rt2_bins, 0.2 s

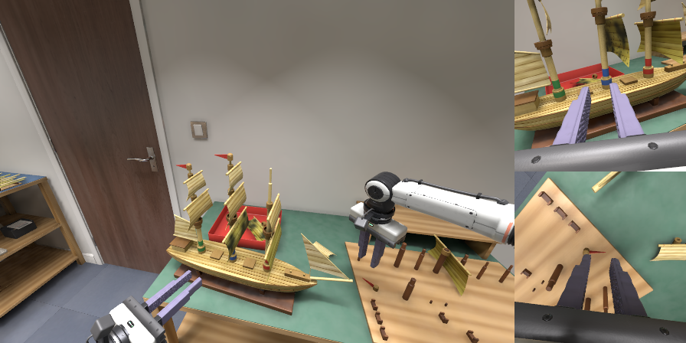R 541 -414 146, 6 -14 -99, 94 33 1, 29. L 543 105 148, 75 -66 -9, -66 -75 -1, 30. Base. Camera 157 -15 624, 91 -14 -40, -15 -99 0

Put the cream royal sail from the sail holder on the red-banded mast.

0 129 129 128 128 128 128 197 128 128 128 128 128 128 196 158 129 141
